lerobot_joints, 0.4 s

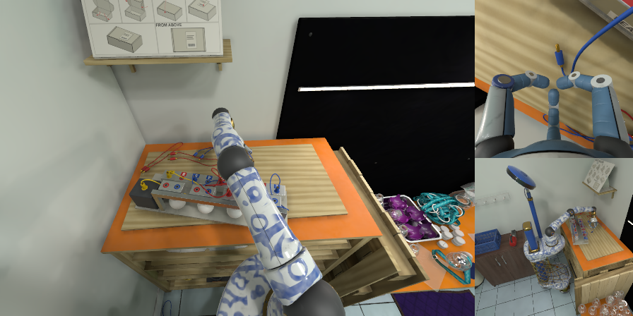R joints -28 68 -33 45 13 79 -71, 656 96 932, -6 -33 -94, 17 93 -34, 14, tips 0 -17 131, 12 6 131, -12 7 130. Torso joints 571. Base. Head -3 46. Camera 21 147 1597, 70 -3 -72, -5 -100 0
{"j1.pos": -28.2, "j2.pos": 67.8, "j3.pos": -33.1, "j4.pos": 45.1, "j5.pos": 12.5, "j6.pos": 79.4, "j7.pos": -70.5, "grip.pos": 10, "thumb_x.pos": 0.0, "thumb_y.pos": -16.6, "thumb_z.pos": 131.0, "index_x.pos": 11.7, "index_y.pos": 6.5, "index_z.pos": 130.6, "middle_x.pos": -12.5, "middle_y.pos": 6.9, "middle_z.pos": 130.4, "t1.pos": 571.1, "forward.pos": 0.0, "left.pos": 0.0, "turn_left.pos": 0.0, "pan.pos": -2.8, "tilt.pos": 45.7}

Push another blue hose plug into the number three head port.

{"j1.pos": -28.1, "j2.pos": 71.0, "j3.pos": -32.0, "j4.pos": 45.5, "j5.pos": 12.5, "j6.pos": 75.6, "j7.pos": -69.6, "grip.pos": 14, "thumb_x.pos": 0.0, "thumb_y.pos": -17.5, "thumb_z.pos": 132.3, "index_x.pos": 15.2, "index_y.pos": 8.8, "index_z.pos": 132.1, "middle_x.pos": -15.7, "middle_y.pos": 9.2, "middle_z.pos": 132.0, "t1.pos": 571.2, "forward.pos": 0.0, "left.pos": 0.0, "turn_left.pos": 0.0, "pan.pos": -2.9, "tilt.pos": 45.7}
